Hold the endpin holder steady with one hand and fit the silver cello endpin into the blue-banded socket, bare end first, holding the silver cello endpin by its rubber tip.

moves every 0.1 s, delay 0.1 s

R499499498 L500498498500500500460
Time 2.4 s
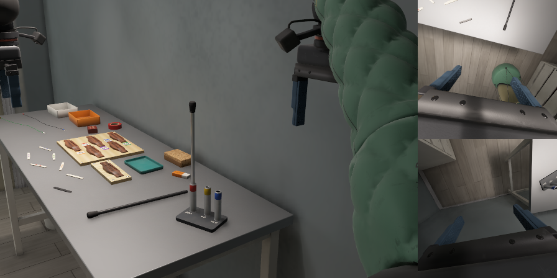C519 R548549399500600500442500582110e529547286 L384557485500600500558500418110e271557493

R498505504500502502500e499498509 L507498499500500500460
R495513513500505506500e497491511 L518497501500500500460
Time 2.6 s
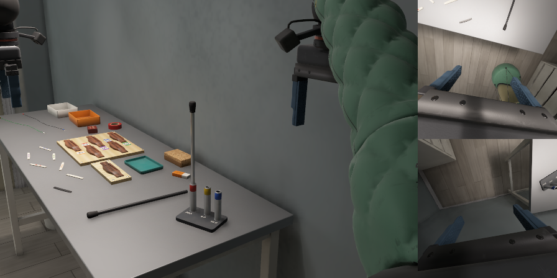C519 R547550400499600500443500582110e529546286 L385557485500600500558500418110e272557494

R492523523500509509500e495485515 L532497504
R490532530500512512500e494484520 L543497505500500500460
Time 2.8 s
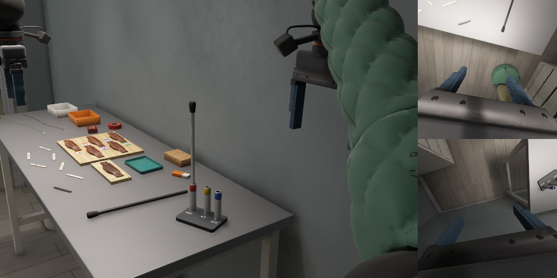C519 R546554405493600500448497585110e528543288 L391557486500600500558500418070e278556496

R489535534500514514500e494490527 L548495505
R488536536500514515500e495504533 L550495505
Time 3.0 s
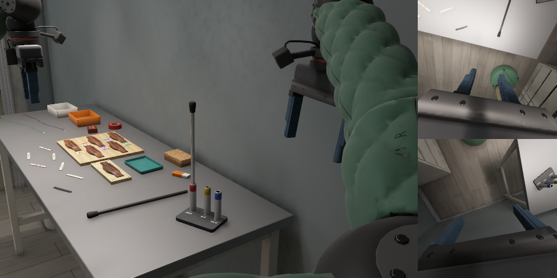C519 R544562412483599500457492590110e527540292 L401556487500600499558500418049e288555499

R488535535500514515500 L548496505e549490511
R487535536500514515500 L549495504e544478507
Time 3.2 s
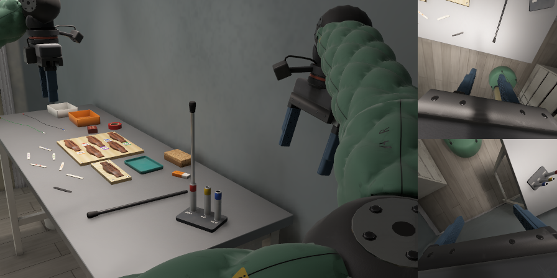C519 R542570420473596502467489594110e526543298 L411556489500600499558500418049e297553501

R487536536501514514500 L548495505e543474504
R487536536501514514500 L548495505e545478503
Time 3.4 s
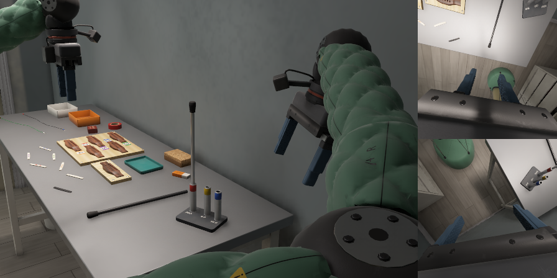C519 R539577428463593505478486597110e526549304 L421555490499600499558500418049e305547502

R488535536500514514500 L548496505e545480502
R488535537500515515500 L549496505e547482501
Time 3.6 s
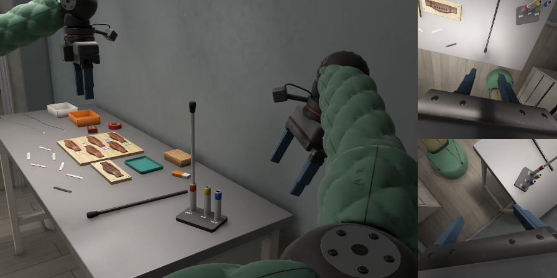C519 R537585435455589509489485598110e525555310 L431555491499600499558500418049e313543502

R488536538500515515500 L549496506e550486500
R489535537500514514500 L548498505
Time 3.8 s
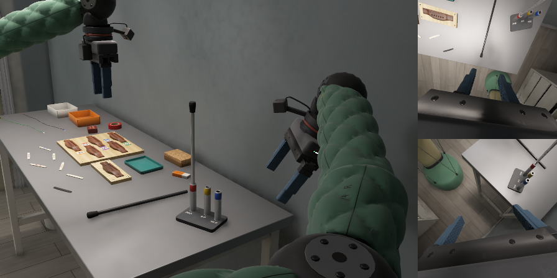C519 R535592443447584514502484599110e523561315 L441554493499600499558500418049e322540502

R488535538500514514500 L549498505
R488534537500514514500 L550498505e552493496
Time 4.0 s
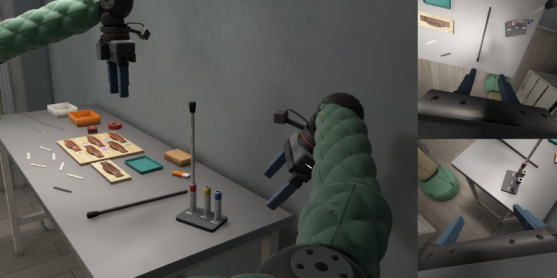C519 R533600452440578519513486598110e521567322 L452554494499600499558500418049e332538502

R487534536501514515500 L549498505e549483492
R485534535501514514500e480540535 L548497505e548483490
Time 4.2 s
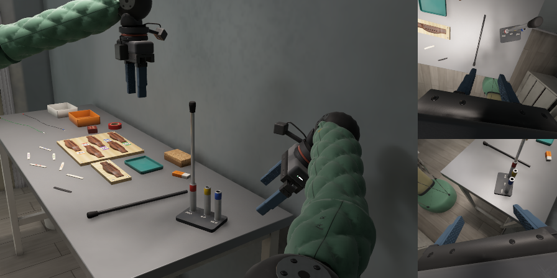C519 R530607460434571525524488596110e518574327 L462554495499600499558500418049e341535500

R482535534500514514500 L548497505e551490489
R479534533500515515500 L549497505e555496488
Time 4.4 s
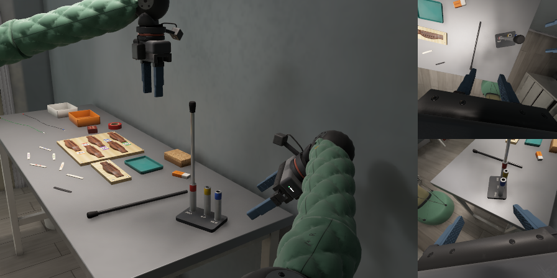C519 R527614467431565532534491594110e515581331 L472554497499600499558500418049e349532498

R477532529500514514500 L546499505e553498487
R479527523500512511500 L540499505
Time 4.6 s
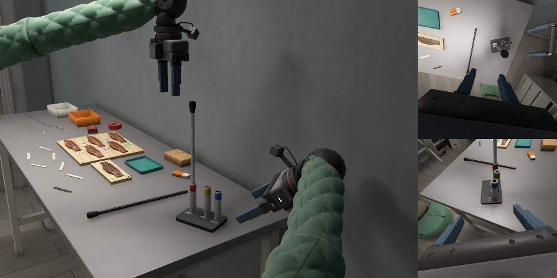C519 R523622473428557539544495590110e513589334 L482554498499600499558500418049e359530496

R480519517500509509500 L531498503
R485512510501507506500 L520497501
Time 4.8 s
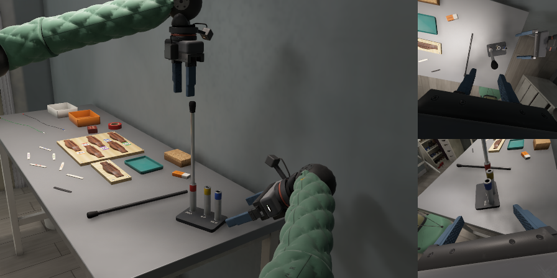C519 R519626478427553543550499587110e512593335 L489554499499600499558500418049e365530494

R491506505501504504500 L511497500
R497500501
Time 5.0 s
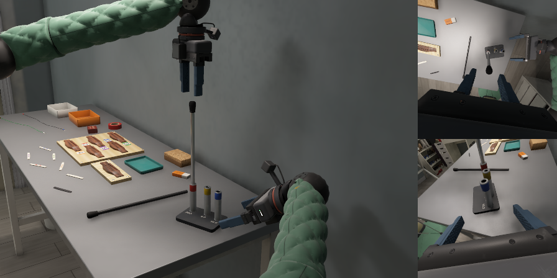C519 R517628479427550546553500585110e511596334 L491554499500600500558500418049e368530493

hold
hold
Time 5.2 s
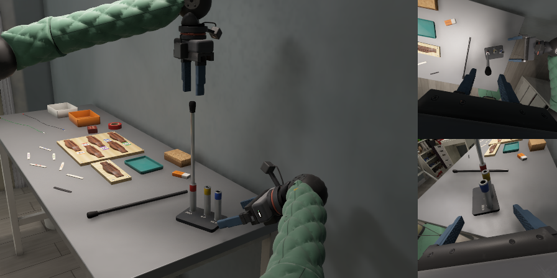C519 R516628479426550546553500585110e511596335 L492554500500600500558500418049e368530493

R500499498
hold
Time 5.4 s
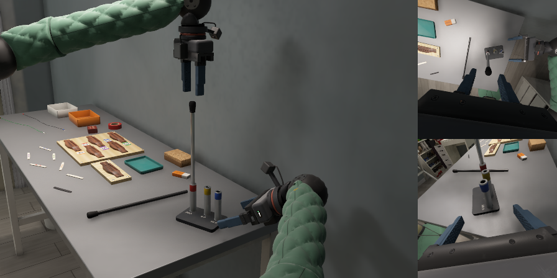C519 R516629479426550546553500585110e511596335 L492554500500600500558500418049e368530493

L500498498
R499497497 L500497497
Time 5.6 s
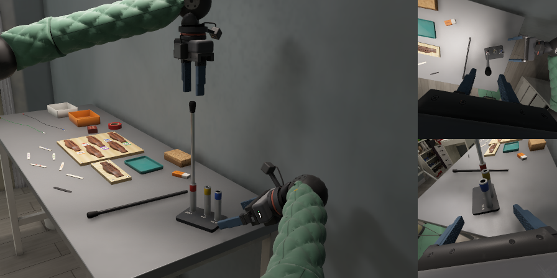C519 R516629479426550546553500585110e511596334 L492554500500600500558500418049e368530493

L500496496
R499497497
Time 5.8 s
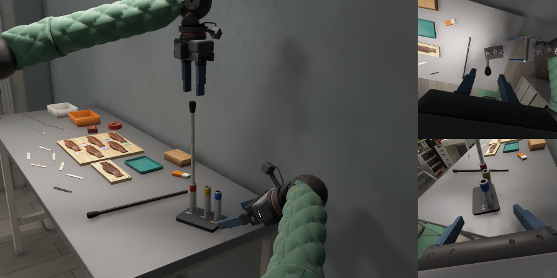C519 R516628479426550546553500585110e511596334 L492554499500600500558500418049e368530493

hold
hold
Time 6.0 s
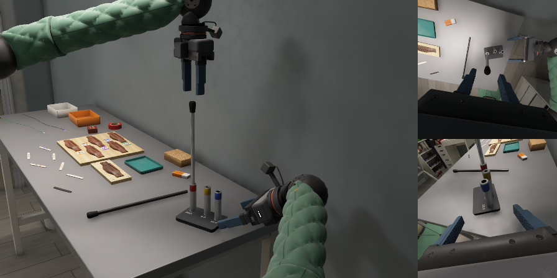C519 R516628479426550546553500585110e511596334 L492554499500600500558500418049e368530493

R491500500 L498507497
R483503503 L497515495
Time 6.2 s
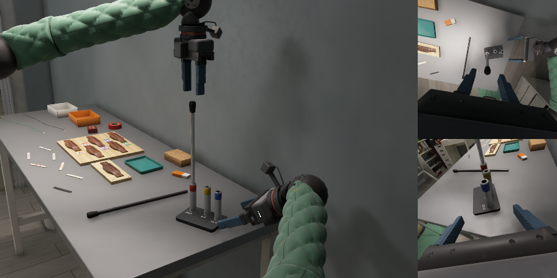C519 R515628479426550546553500585110e511597334 L492555499500600500558500418049e368530493

R477508508500501500500 L497523495
R477511511 L498525497501500500500e505513502
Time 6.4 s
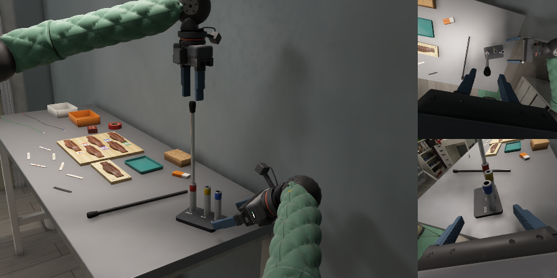C519 R511630480427550546553500585110e511598334 L491559498500600500558500418049e367533494

R479511511 L499524498
R484509508 L500518499
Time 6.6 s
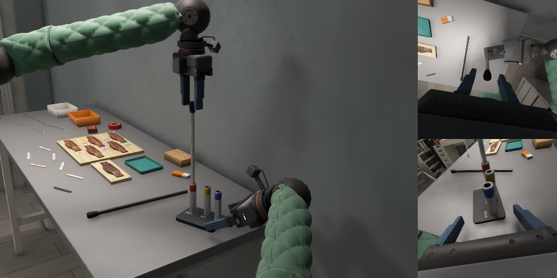C519 R506633483427550547554500584110e509600335 L491565498500600501558500418049e366534495

R488506505 L500512498
R492503503 L500507498
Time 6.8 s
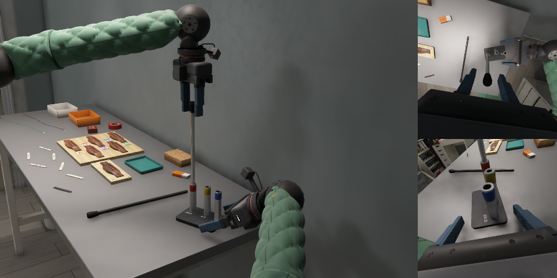C519 R504635485427550547554500584110e509601336 L491568498500600501558501418049e366536495

R496500501 L499502498
R499499499 L499499498
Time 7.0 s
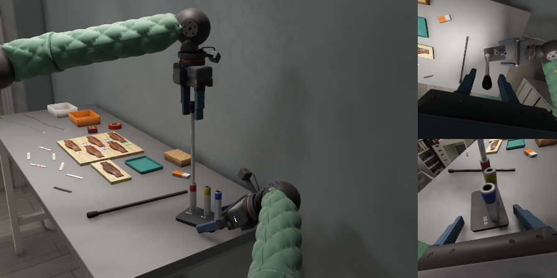C519 R503635485427550547554500584110e508601337 L491569498500600501558501418049e366536495

hold
L500498498
R500498498500500500460 L500498498500500500460
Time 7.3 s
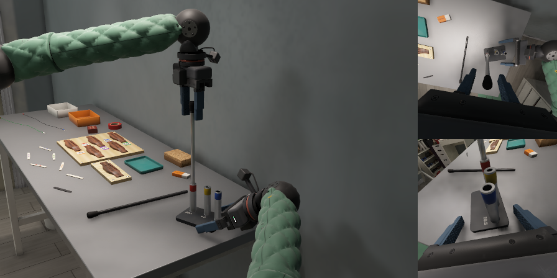C519 R503635485427550547554500584110e508601337 L491569498500600501558500418049e366536495

R499498498500500500460 L500498498500500500460
R499498499500500499460 L500498498500500500460
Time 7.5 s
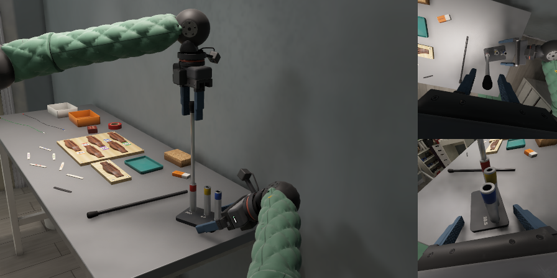C519 R503635485427550547554500584110e508601337 L491569498500600500558500418036e366536495

R499498499500500499460 L499498499500500500474
R500498499500500500460
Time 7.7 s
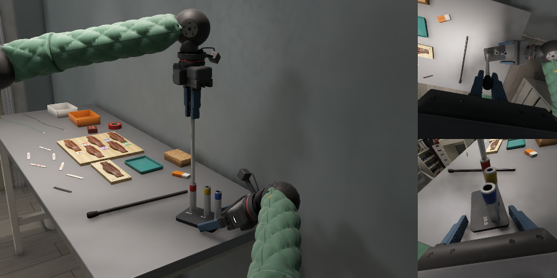C519 R503636485427550546554500584079e508601337 L491569498500600500558500418017e366536495

R499498498500500500490
R500498498500500500490 L500497498
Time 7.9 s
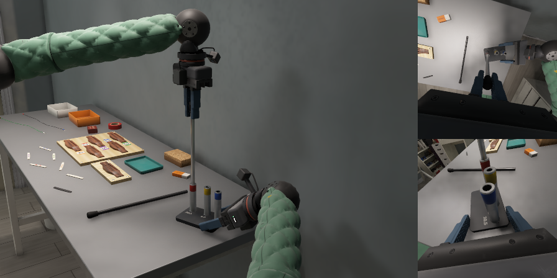C519 R503636485427550546554500584080e508601337 L491569498500600500558500418017e365537496

R500498498500500500490 L500489498
L500478498
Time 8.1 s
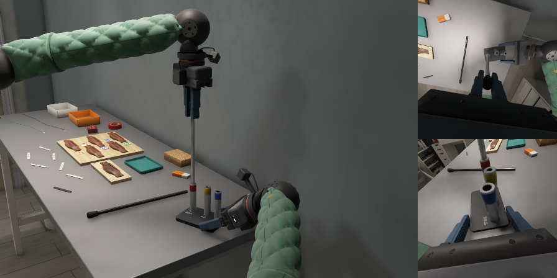C519 R503636485427550546554500584080e508601337 L491568498500600500558500418017e366536495

L500466498e513488493
L500460498e514484491
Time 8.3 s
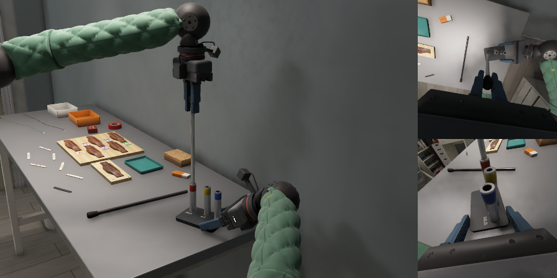C519 R503636485427550546554500584080e508601337 L491562498500600500558500418017e367533494

L500457498
L500459498
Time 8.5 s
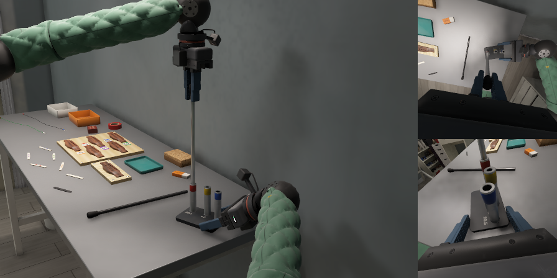C519 R503636485427550546554500584080e508601337 L491554498500600500558500418017e368529493

L501467497
L504474495
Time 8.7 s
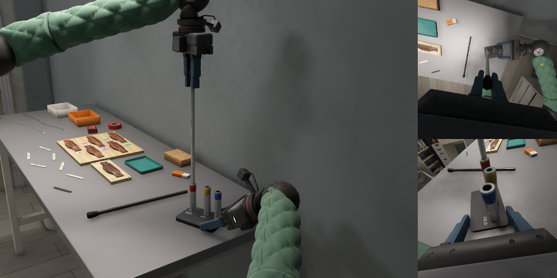C519 R503636485427550546554500584080e508601337 L491547498500600500558500418017e369526492

L511483490
L518487485e529494487
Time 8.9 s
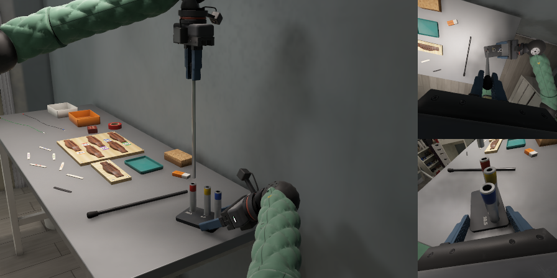C519 R503636485427550546554500584080e508601337 L493543497500600500558500418017e372525490

L526494479
L529497477
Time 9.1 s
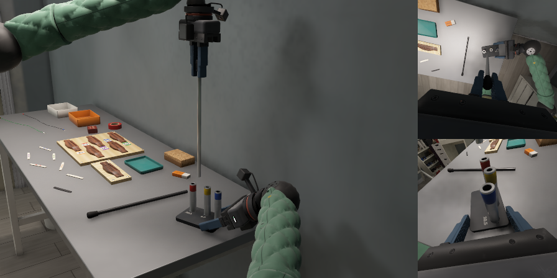C519 R503636485427550546554500584080e508601337 L498542493500600500558500418017e376523488

L528504478
L522507483
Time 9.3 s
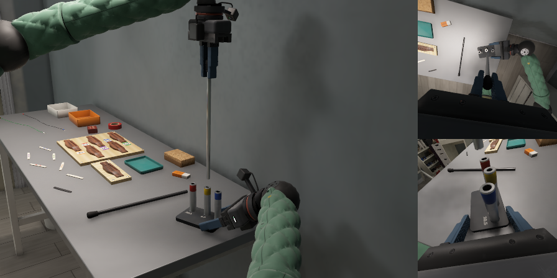C519 R503636485427550546554500584080e508601337 L504543489500600500558500418017e382523485

L513508489
R499498499 L505507494
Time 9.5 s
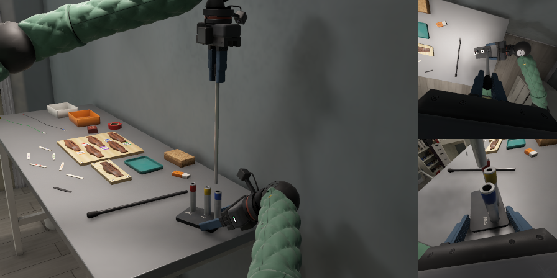C519 R503636485427550546554500584080e508601337 L507545486500600500558500418017e385524484

L500504497
L499502498
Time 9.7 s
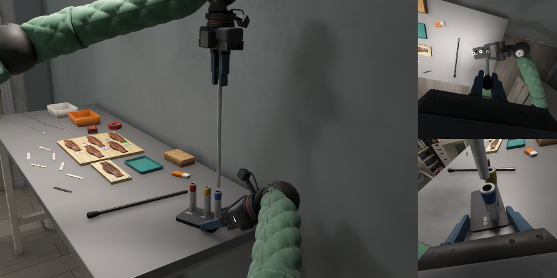C519 R503636485427550546554500584080e508601337 L508547486500600500558500418017e385525484

L500501498
hold
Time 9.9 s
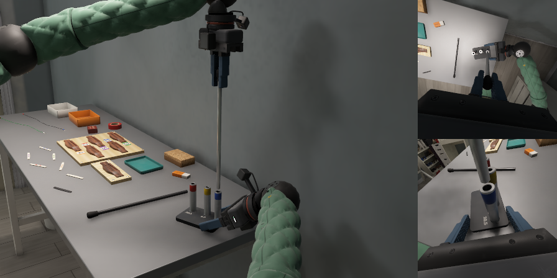C519 R503636485427550546554500584080e508601337 L508548486500600500558500418017e385525484

Le510502496
R500498498
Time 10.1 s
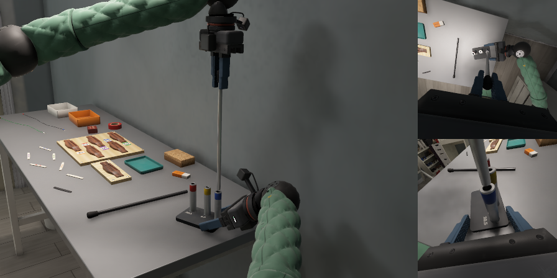C519 R503636485427550546554500584080e508601337 L508548486500600500558500418017e385525484

hold
hold
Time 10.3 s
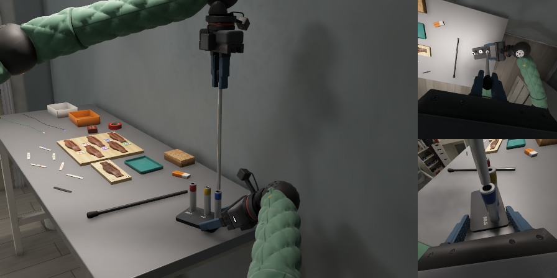C519 R503636485427550546554500584080e508601337 L508548486500600500558500418017e384525484

hold
L499500498
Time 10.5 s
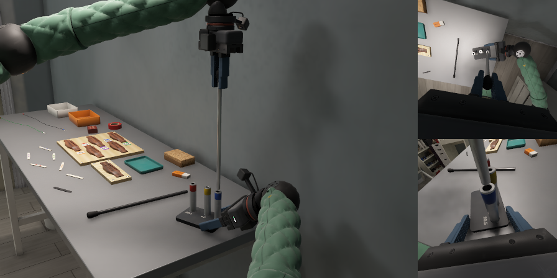C519 R503636485427550546554500584080e508601337 L508548486500600500558500418017e385525484

R499498499 L498501498
L498502499
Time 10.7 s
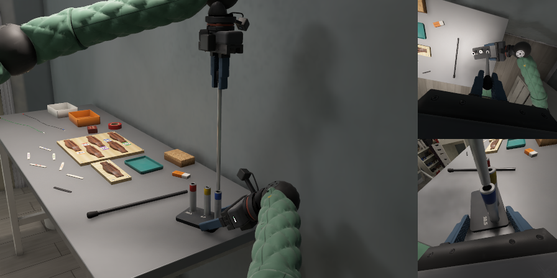C519 R503636485427550546554500584080e508601337 L507549486500600500558500418017e384525485

L499503498
L500504498
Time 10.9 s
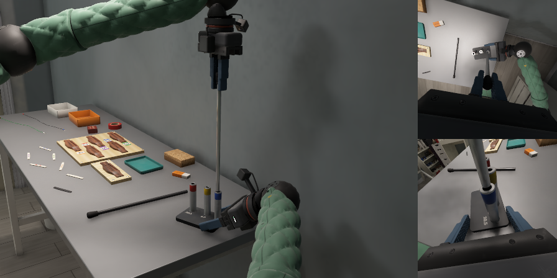C519 R503636485427550546554500584080e508601337 L507549486500600500558500418017e384526485

L500504498
R499498498 L499498498
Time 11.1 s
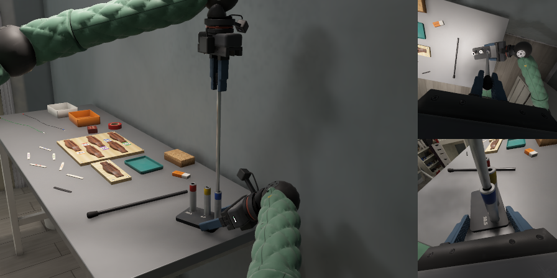C519 R503636485427550546554500584080e508601337 L507549486500600501558500418017e384526485

L500498499
hold
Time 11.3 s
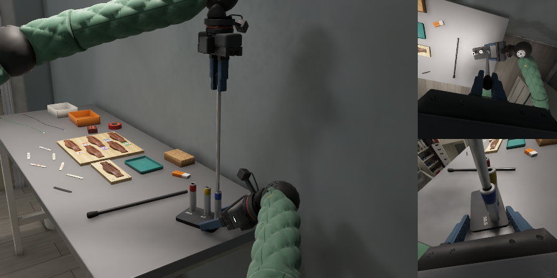C519 R503636485427550546554500584080e508601337 L507549486500600500558500418017e384526485

hold
L499498497
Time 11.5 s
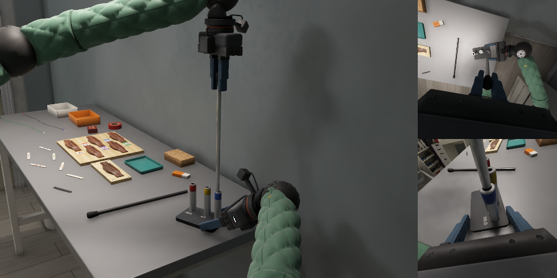C519 R503636485427550546554500584080e508601337 L507549486500600500558500418017e384526485

hold
hold
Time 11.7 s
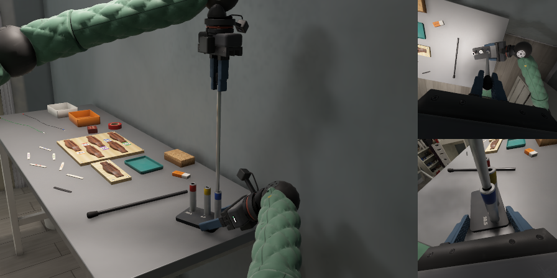C519 R503636485427550546554500584080e508601337 L507549486500600500558500418017e384526485

L500497498
L500496498
L501495497
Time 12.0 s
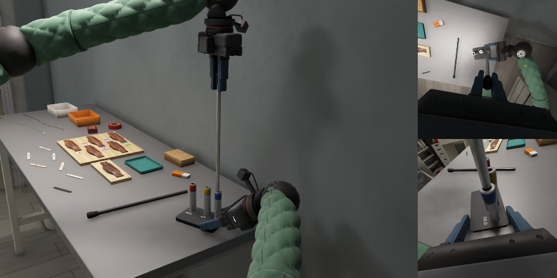C519 R503636485427550546554500584080e508601337 L507549486500600500558500418017e384526485

L501496497
L501498497
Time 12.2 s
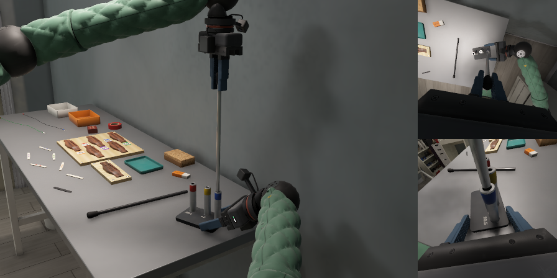C519 R503636485427550547554500584080e508601337 L508549486500600500558500418017e384526485

L500499498
L499500498
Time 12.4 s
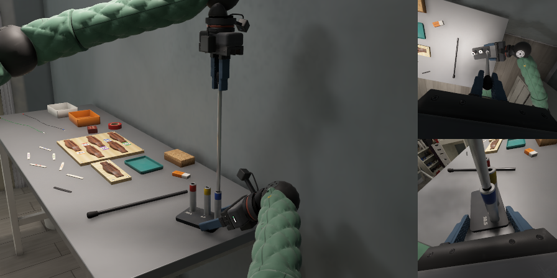C519 R503636485427550547554500584080e508601337 L508549486500600500558500418017e385526485

L499501498
L500502498
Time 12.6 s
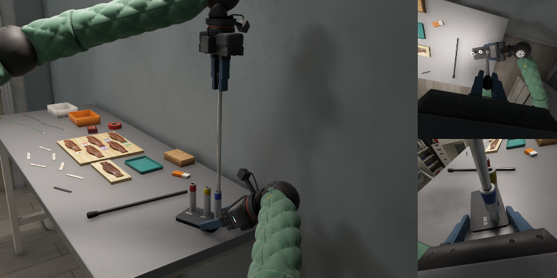C519 R503636485427550547554500584080e508601337 L508550486500600500558500418017e384526485

L500503498
hold
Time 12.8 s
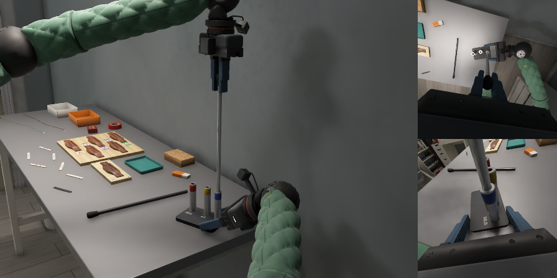C519 R503636485427550547554500584080e508601337 L508550486500600500558500418017e384527485

hold
hold
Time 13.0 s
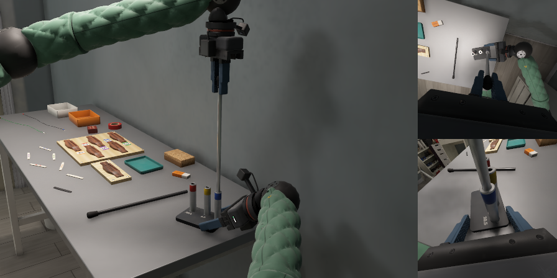C519 R503636485427550547554500584080e508601337 L508551486500600500558500418017e384527485

L499505498
L499513498
